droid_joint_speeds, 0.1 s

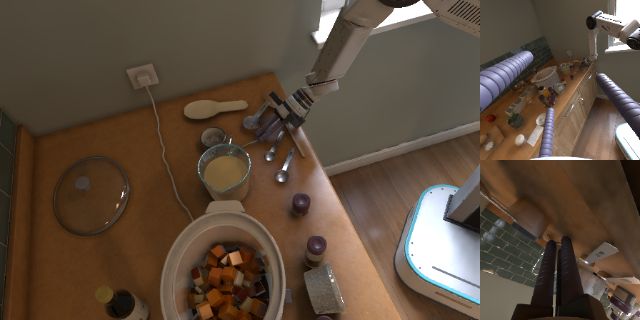R joints 152 57 -66 104 145 -63 -54, 317 -826 22, 69 -49 -53, -43 31 -85, 12. L joints 143 47 37 93 55 -83 99, 584 105 504, -12 -99 -7, -98 13 -11, 116. Torso joints 822. Camera 911 -486 923, -45 -33 -83, -48 87 -9

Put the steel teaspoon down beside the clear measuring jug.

[0.00, -0.02, 0.02, 0.04, 0.03, 0.00, -0.03, 1.00, 0.00, 0.00, 0.00, 0.00, 0.00, 0.00, 0.00, 0.00, 0.000]
